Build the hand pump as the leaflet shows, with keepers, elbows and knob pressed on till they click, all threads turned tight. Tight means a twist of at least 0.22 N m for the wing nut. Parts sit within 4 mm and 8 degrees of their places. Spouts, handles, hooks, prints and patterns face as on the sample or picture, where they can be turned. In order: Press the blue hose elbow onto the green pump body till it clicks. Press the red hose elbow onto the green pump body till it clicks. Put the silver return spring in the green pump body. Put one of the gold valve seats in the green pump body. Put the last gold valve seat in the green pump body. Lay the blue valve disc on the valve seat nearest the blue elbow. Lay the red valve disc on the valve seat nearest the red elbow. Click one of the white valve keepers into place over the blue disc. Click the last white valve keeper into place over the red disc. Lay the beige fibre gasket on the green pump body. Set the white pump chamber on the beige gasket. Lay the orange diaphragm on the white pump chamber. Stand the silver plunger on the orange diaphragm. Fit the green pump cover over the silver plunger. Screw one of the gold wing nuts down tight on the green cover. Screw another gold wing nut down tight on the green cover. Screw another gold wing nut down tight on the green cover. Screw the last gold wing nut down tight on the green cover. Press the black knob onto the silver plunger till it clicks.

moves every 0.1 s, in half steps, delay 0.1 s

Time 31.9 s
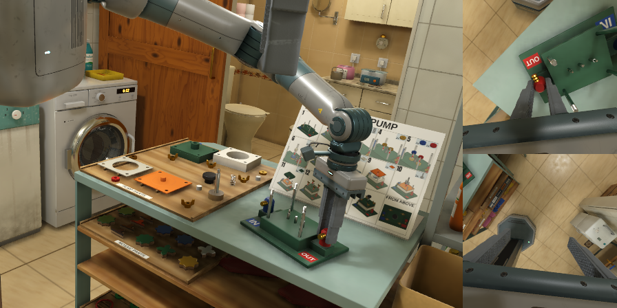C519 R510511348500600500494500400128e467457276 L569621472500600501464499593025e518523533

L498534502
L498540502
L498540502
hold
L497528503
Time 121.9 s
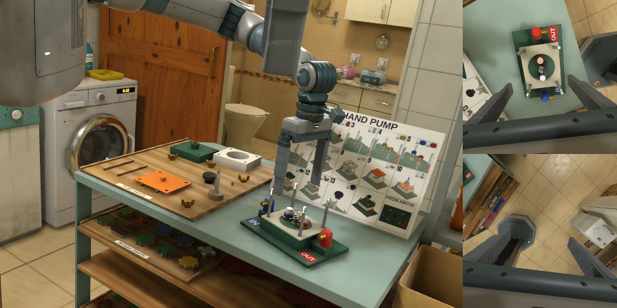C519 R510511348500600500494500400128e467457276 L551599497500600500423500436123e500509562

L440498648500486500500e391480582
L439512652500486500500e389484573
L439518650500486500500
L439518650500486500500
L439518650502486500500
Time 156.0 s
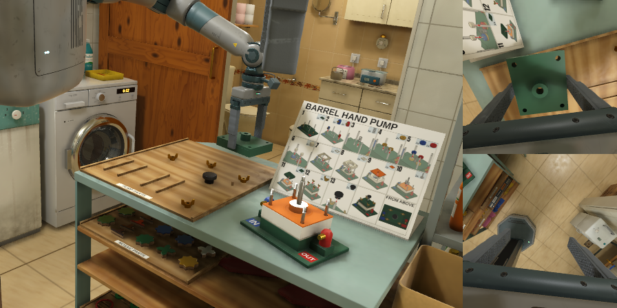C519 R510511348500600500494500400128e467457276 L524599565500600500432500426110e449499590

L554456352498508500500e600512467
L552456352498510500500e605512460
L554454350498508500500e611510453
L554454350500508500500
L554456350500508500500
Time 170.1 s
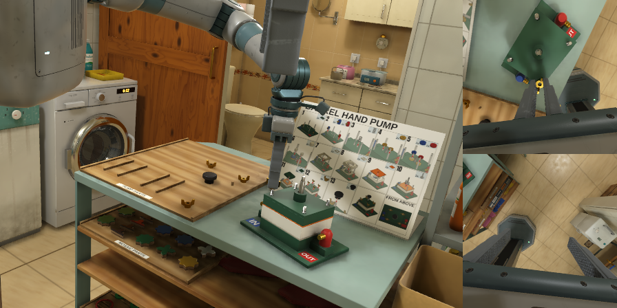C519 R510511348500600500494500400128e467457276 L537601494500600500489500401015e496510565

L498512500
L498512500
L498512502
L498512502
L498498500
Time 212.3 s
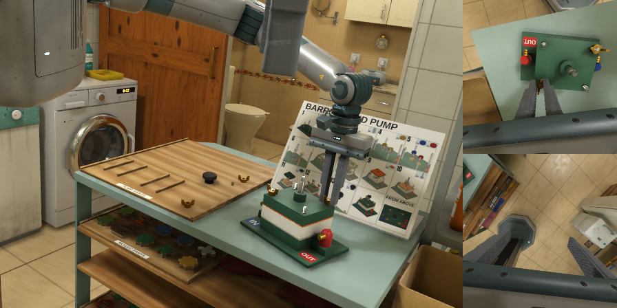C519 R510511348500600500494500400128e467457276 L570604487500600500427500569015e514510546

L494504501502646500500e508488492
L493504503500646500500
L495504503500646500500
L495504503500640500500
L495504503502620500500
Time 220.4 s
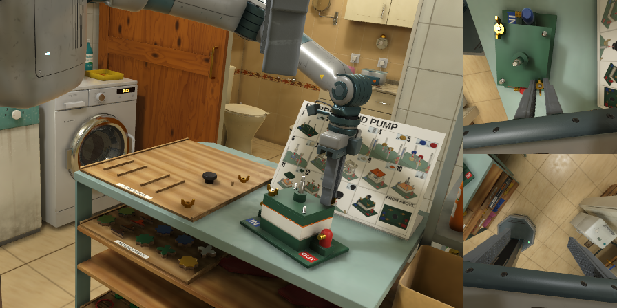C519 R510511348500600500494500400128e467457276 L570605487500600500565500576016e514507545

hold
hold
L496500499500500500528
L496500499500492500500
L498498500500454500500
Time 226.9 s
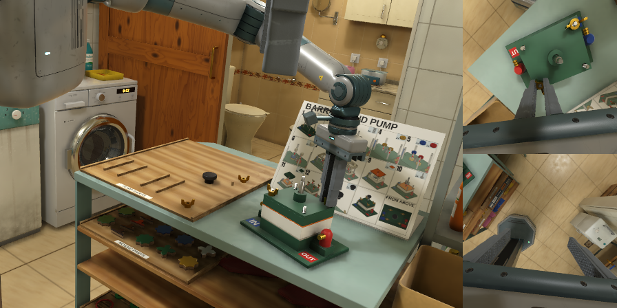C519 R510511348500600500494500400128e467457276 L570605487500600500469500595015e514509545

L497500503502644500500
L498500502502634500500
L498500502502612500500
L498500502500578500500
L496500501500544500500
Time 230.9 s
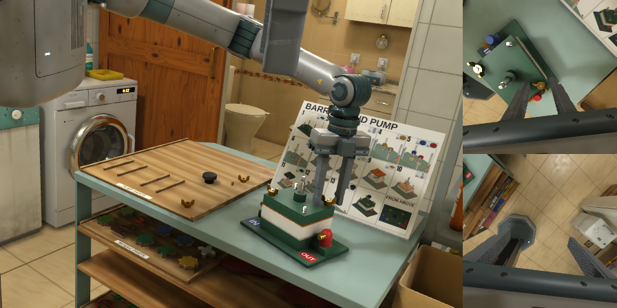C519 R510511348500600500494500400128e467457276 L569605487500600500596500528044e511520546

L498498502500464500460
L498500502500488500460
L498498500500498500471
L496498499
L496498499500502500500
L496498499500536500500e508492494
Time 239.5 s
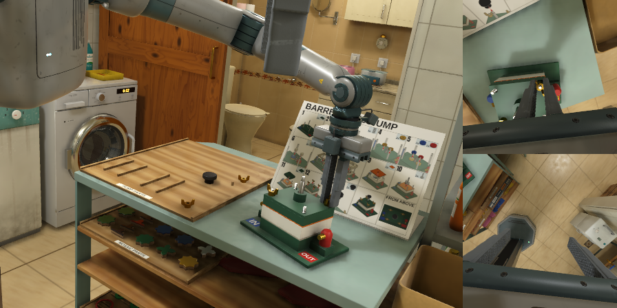C519 R510511348500600500494500400128e467457276 L571606487501600500556500417015e512516546

L491498496500646502500e508486494
L488498497502648502500e508484494
L488500499502648500500e508484494
L489500502502646500500
L489498502502638500500
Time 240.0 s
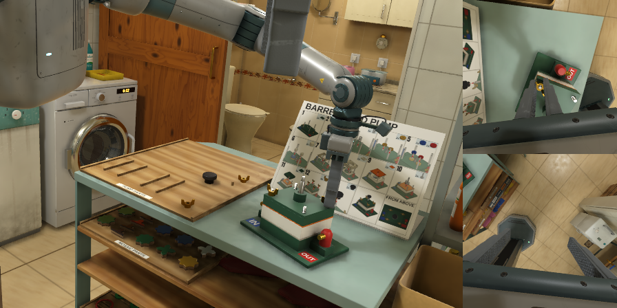C519 R510511348500600500494500400128e467457276 L571606486501600500455500411015e513514546

L489498504502618502500
L491498504502596502500
L490498506502582500500
L492498506502572500500
L492498506502552500500
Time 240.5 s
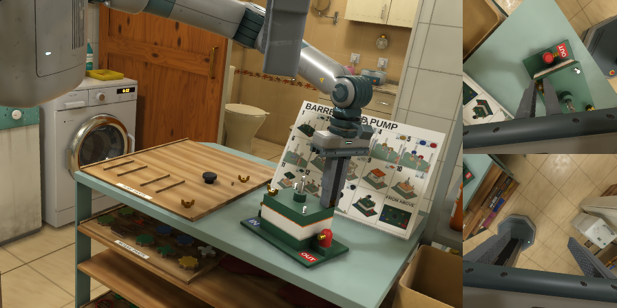C519 R510511348500600500494500400128e467457276 L570606486500600499406500466016e513512545

hold
hold
hold
L498498502500500500500
hold
hold
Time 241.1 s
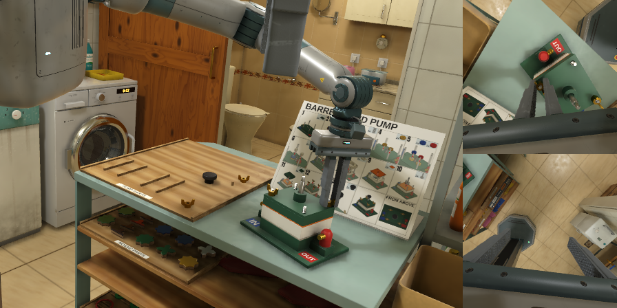C519 R510511348500600500494500400128e467457276 L570606486500600500402500480016e513512545

hold
hold
L498498502500500500500
hold
hold
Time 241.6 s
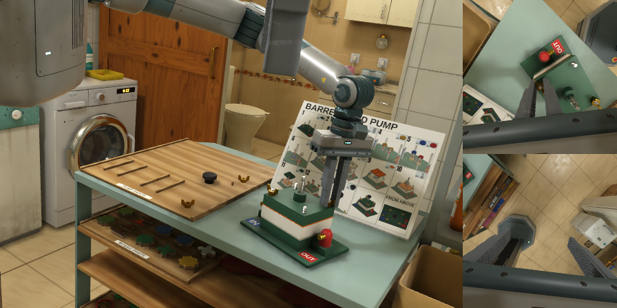C519 R510511348500600500494500400128e467457276 L570606486499600500403498477016e514512544

hold
L498498502500504498524
hold
hold
hold
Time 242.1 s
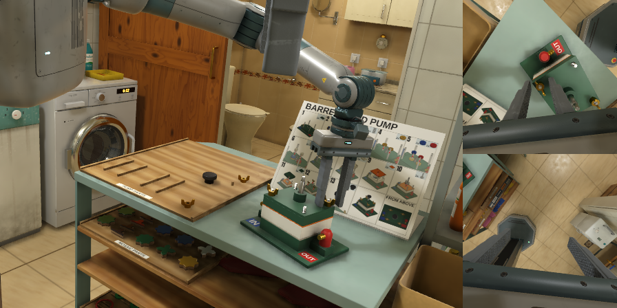C519 R510511348500600500494500400128e467457276 L570606486498600500403498476040e514512544

hold
hold
L495482503500502498500
L492462506501500496500
L488428508501496496500
L477404509500490498492
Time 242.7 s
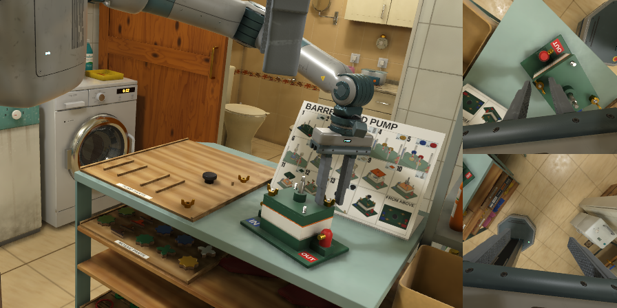C519 R510511348500600500494500400128e467457276 L570604486500600500403500477040e513511545

L460396514500474500500
L435410522500460502500
L411446531500444502500
L395478538500434502500
L386508542500426502500e436502566
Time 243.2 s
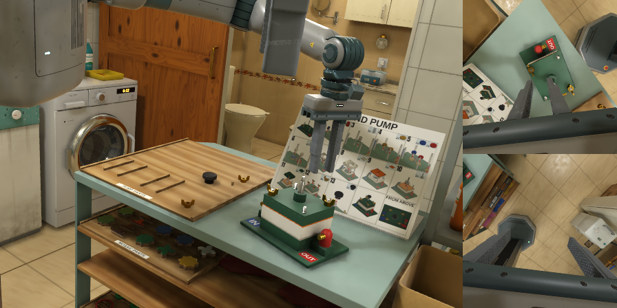C519 R510511348500600500494500400128e467457276 L561585490501600500409501458032e507502555

L384520541500424502500e435506561
L384526541500424502500e431508560
L384526540500424500500
L383526539500424500500
L383526539500424500500
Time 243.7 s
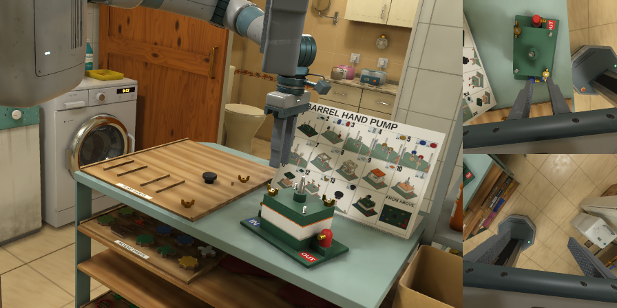C519 R510511348500600500494500400128e467457276 L537589498501600500445500417032e492503569

L383526539498424502500
L384526540498424502500
L384528540500424502500
L384528540500424502500e418500537
L386532540500426502500e416496534
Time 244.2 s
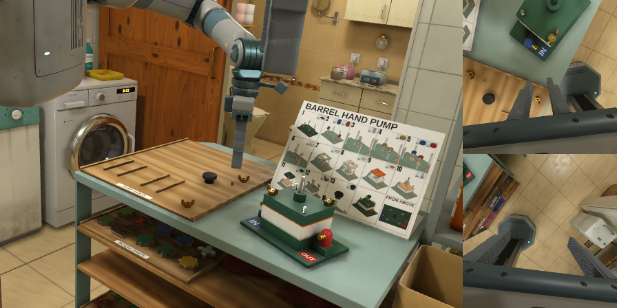C519 R510511348500600500494500400128e467457276 L512595507501600500497500400032e474506581

L393540537500428500500e419496533
L407556532500438500500e435504522
L422574526500448500500
L445588518500464502500
L462592512500476502500
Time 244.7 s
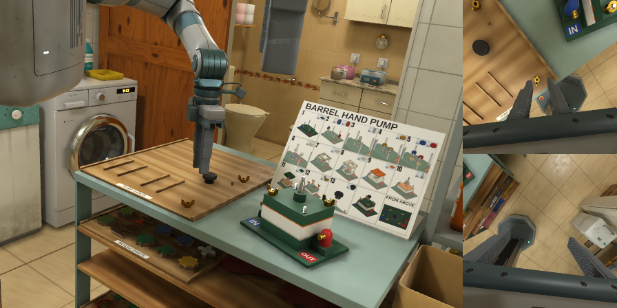C519 R510511348500600500494500400128e467457276 L491605515501600500545499411032e458506587

L480580506
L489558502
L496532499
L496514499
hold
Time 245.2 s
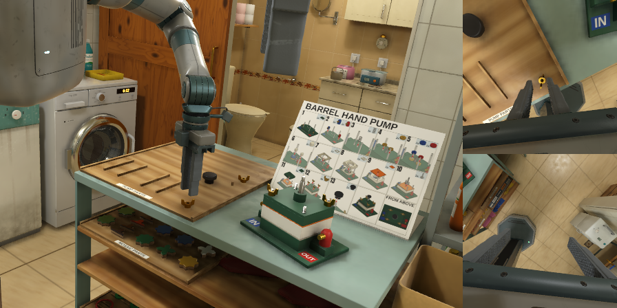C519 R510511348500600500494500400128e467457276 L487621516500600499555500416032e459512586

hold
hold
L497504493500496498500
L499510487502494498500
L497526487
L500538492
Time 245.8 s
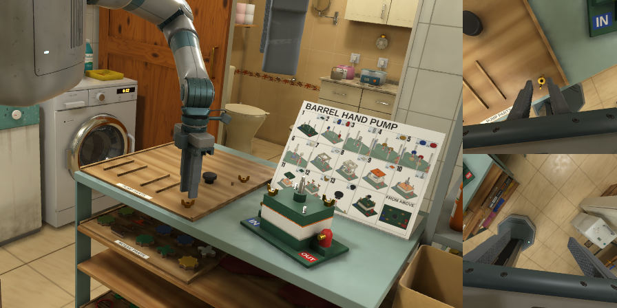C519 R510511348500600500494500400128e467457276 L486622516500600500556500417032e459514585

L498540498
L498532500
L498518502
L496508501498500500468
hold
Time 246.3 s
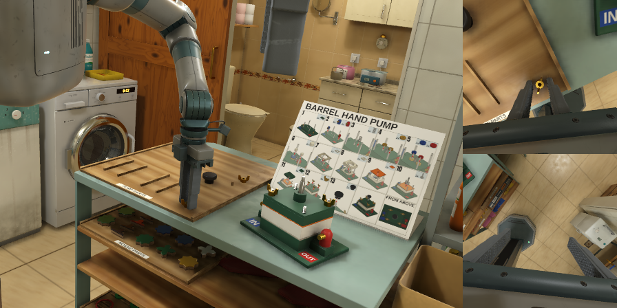C519 R510511348500600500494500400128e467457276 L486629515500600501557500418032e462518583

L498498500500500500500
hold
L500496498
L500484498
L503466497
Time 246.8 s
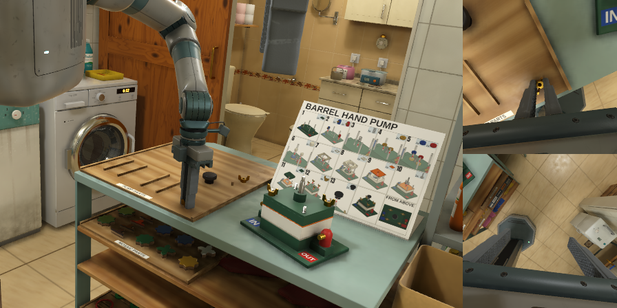C519 R510511348500600500494500400128e467457276 L486630515500600500557500418015e462518583

L512436492500504500500e503470507
L526414483500508500500e516464502
L555406465500518500500e541472491
L579414448500526500500e569486475
L603428435500532500500
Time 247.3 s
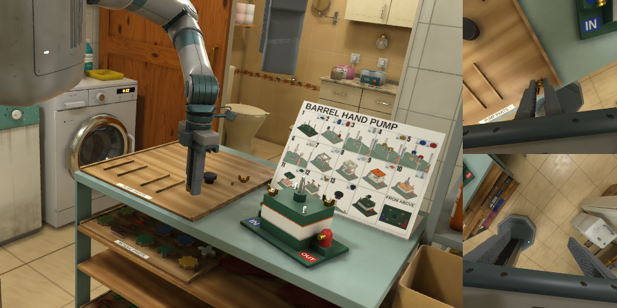C519 R510511348500600500494500400128e467457276 L491617512501600500553500415015e463513584

L614442429500536500500
L619450426500536500500
L619452426500538500500
L619452426500536498500e606490430
L617452426500538498500e603484425
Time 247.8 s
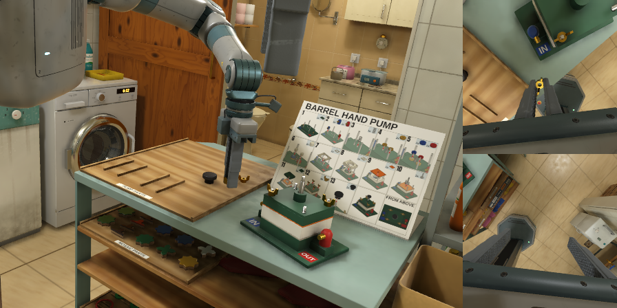C519 R510511348500600500494500400128e467457276 L514604498500600500530500405015e484513573

L619452426500536498500e597480424
L619454426500536498500e592482418
L614458429500536498500e584482419
L605470436500534498500e573488422
L584498447498528500500e556500433
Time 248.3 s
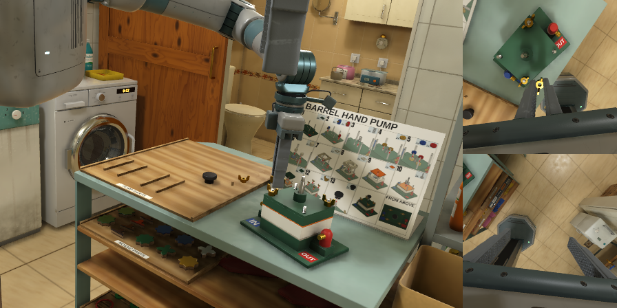C519 R510511348500600500494500400128e467457276 L540595482500600501503501400015e505509557

L564526461498520500500
L536542477
L516544491
L504528499
L498514502500500498500
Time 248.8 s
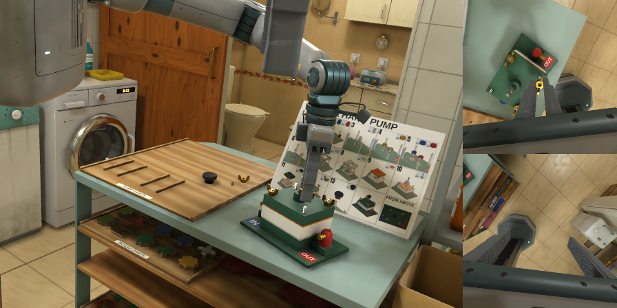C519 R510511348500600500494500400128e467457276 L553599474500600500489500401015e513511546

hold
hold
hold
L498504500
L498508500
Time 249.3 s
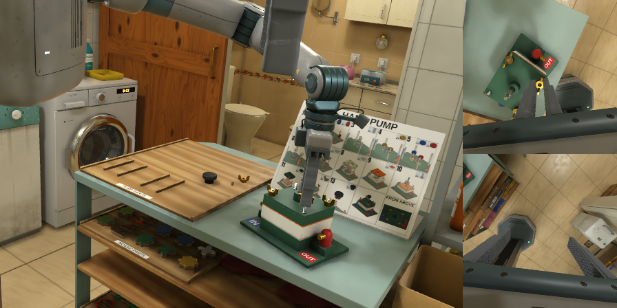C519 R510511348500600500494500400128e467457276 L553601474500600500489500401015e513512546

L498514500
L498514502
L498514502
L498514502500508500500
L498510500500548500500
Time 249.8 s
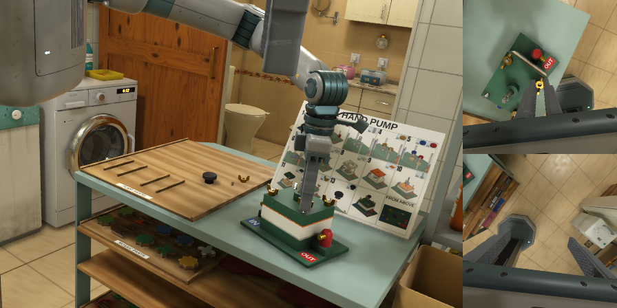C519 R510511348500600500494500400128e467457276 L553603474500600500489500401015e513514545

L498506500500592500500
L498504502500628500500
L498504502500642500500e510482492
L498502502500646500500
L498502502502646500500
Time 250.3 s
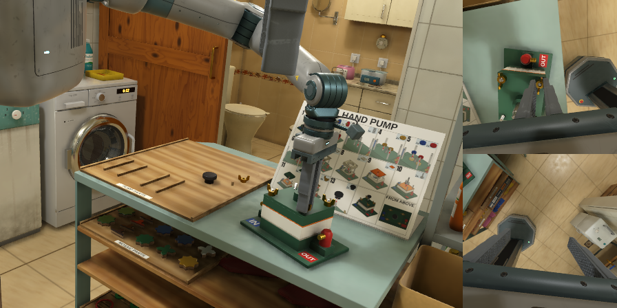C519 R510511348500600500494500400128e467457276 L553604474500600500433500426015e513512545

L498502502502644500500
L498502502502644500500
L498502500500646500500e508486492
L496502499500646500500
L496502499500646500500
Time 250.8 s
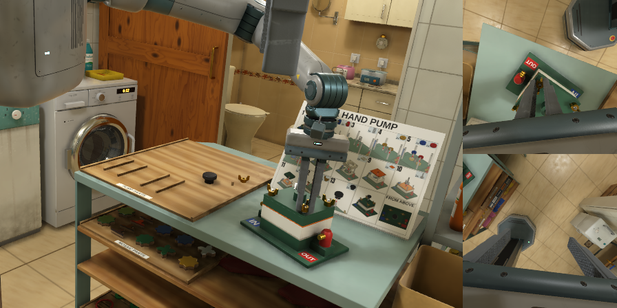C519 R510511348500600500494500400128e467457276 L554604474500600500402500522015e515508544

L496502501502646500500e508486492
L496502501502646500500
L496502501502646500500
L496502501500634500500e508486490
L496502501500604500500
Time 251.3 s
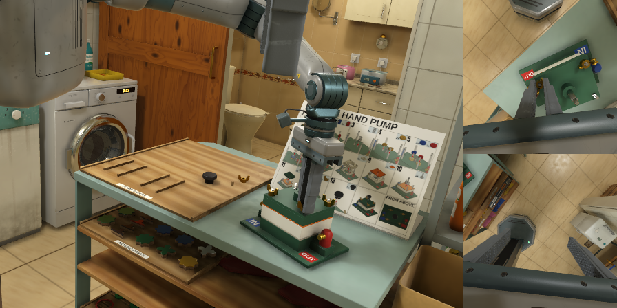C519 R510511348500600500494500400128e467457276 L554605473500600500472500596015e516505543

L496502501502576500500
L496502501502556500500
L496502501500550500500
L496502501500548500500
L496502501500554500500
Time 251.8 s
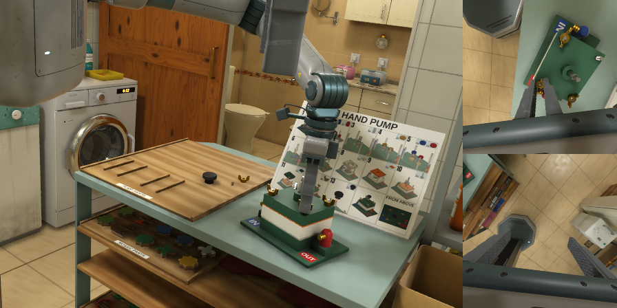C519 R510511348500600500494500400128e467457276 L554605473500600500531500595015e517503543

L496502501500580500500
L496502501500606500500e506490493
L496502501502598500500
L496502501502566500500
L496502501500530500500
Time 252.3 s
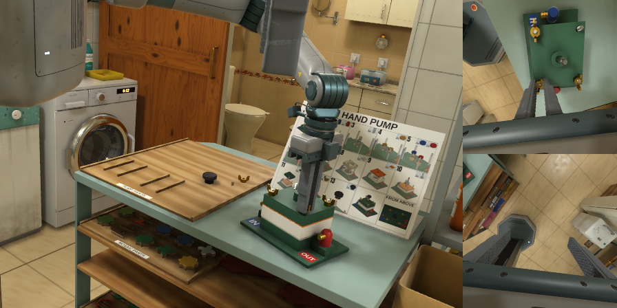C519 R510511348500600500494500400128e467457276 L554605473500600500578500562015e517501542

L496502501500512500500
hold
hold
hold
L495500503500500500529
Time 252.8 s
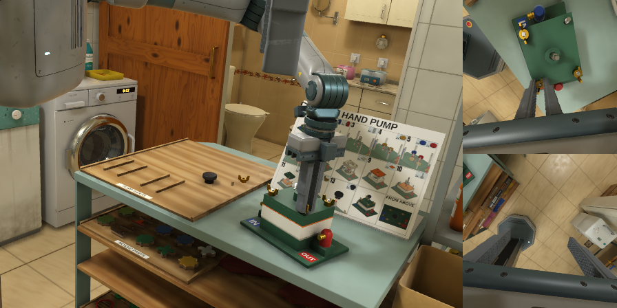C519 R510511348500600500494500400128e467457276 L554605473500600500586500551015e517501542

L495498503500492500500
L498498502500452500500
L498496502500408500500
L498498502500374500500
L498498502500360498500e498512502
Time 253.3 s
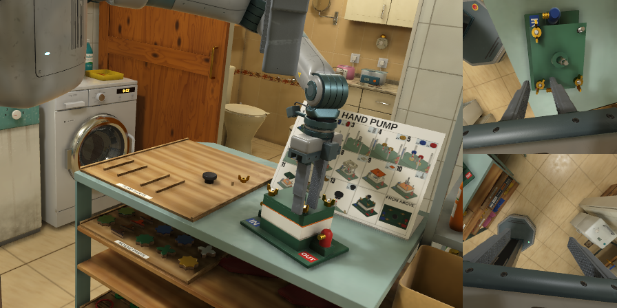C519 R510511348500600500494500400128e467457276 L553605473500600500566500576044e517502542

L498498502500356498500
L498498500500356500500
L498498500498356500500
L498498502498356500500e498516500
L498498502500356500500
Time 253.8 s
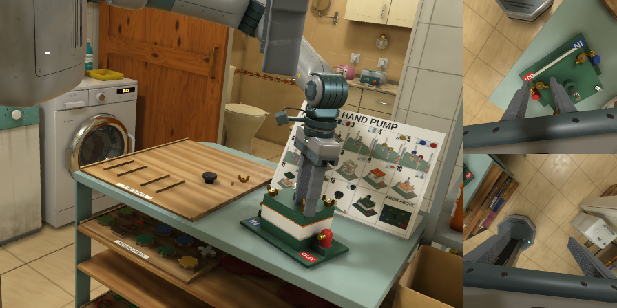C519 R510511348500600500494500400128e467457276 L553604473500600500467500594044e516505543

L498500502500356500500
L498500502500356500500
L498498502500356498500e495516503
L498498502500356498500
L498498502498356498500
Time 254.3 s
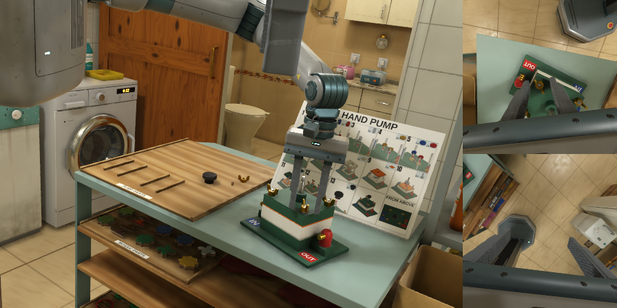C519 R510511348500600500494500400128e467457276 L553605474500600500402500517044e515508544

L498500502498356500500e496518501
L498498500498356500500
L498498500500356500500
L498498500500356500500
L498498502500356500500e496520499
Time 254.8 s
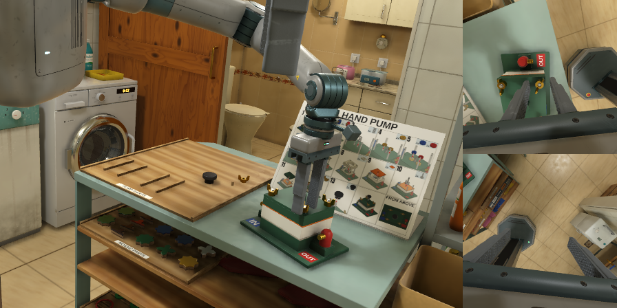C519 R510511348500600500494500400128e467457276 L553604473500600500437500422044e514511545

L498500502500356500500
L498498502500356498500
L498498500500356498500e496518499
L498498500500356498500
L498498500500356500500
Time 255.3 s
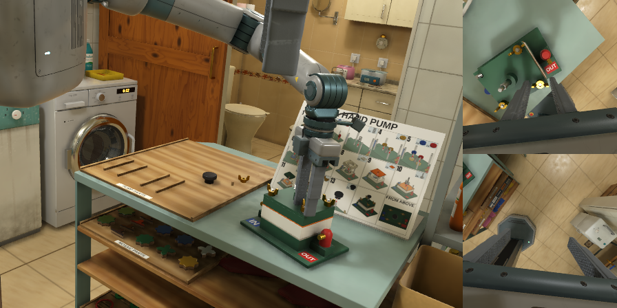C519 R510511348500600500494500400128e467457276 L553604473500600500537500407044e512516545

L498500502500356500500e497520497
L498500500498356500500
L498498502500358500500
L498498502500376500500
L498498500500402500500
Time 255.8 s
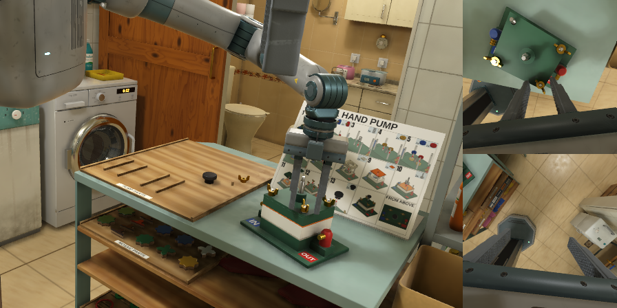C519 R510511348500600500494500400128e467457276 L553605473500600500599500486044e511520546

L498500500500438500500
L498498500500470500460
L498498502500490500460
L498498502500498500465
hold
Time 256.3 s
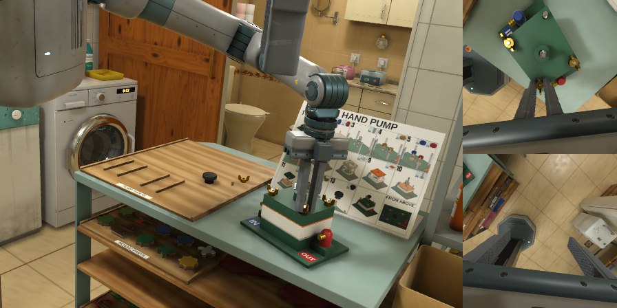C519 R510511348500600500494500400128e467457276 L554605473500600500598500522017e510523545

L496498501500502500500
L496498501500534500500e505490497
L496500501500580500500
L496500501500620500500
L496500501500640500500e512478494
L496500501500644500500
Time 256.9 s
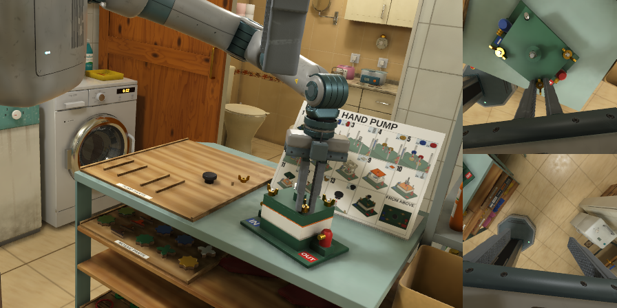C519 R510511348500600500494500400128e467457276 L554605473500600500599500487016e511521545

L496500501500646500500
L496500501500646500500
L496500501500646500500e509478496
L496500501500646500500
L496500501500644500500
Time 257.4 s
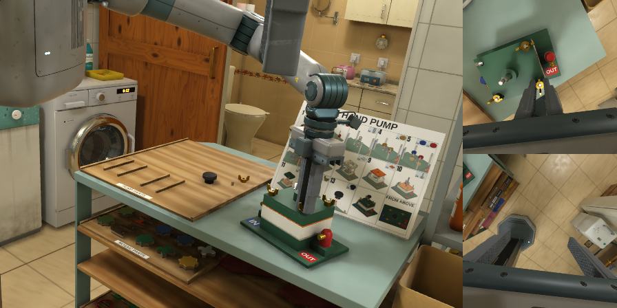C519 R510511348500600500494500400128e467457276 L554605473500600500537500407016e512516545

L496500501500644500500
L496500501500644500500e510480492
L496500501502646500500
L496500501502646500500
L496500501500644500500
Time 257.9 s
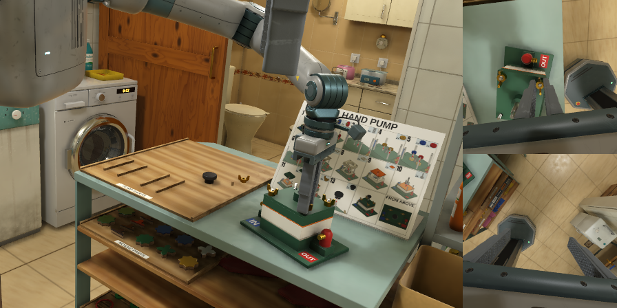C519 R510511348500600500494500400128e467457276 L554605473500600500437500422016e514512545

L496500501500644500500
L496500501500644500500e508484494
L498500502502646500500
L498500502500644500500
L498500502500644500500
